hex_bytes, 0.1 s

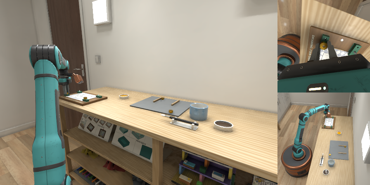R -609 291 1278, 0 100 0, 15 0 99, 25. Base. Camera 1180, 0 23 97, 100 2 0

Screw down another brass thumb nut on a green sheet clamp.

8008008007FF7FDA9CFFF800800800
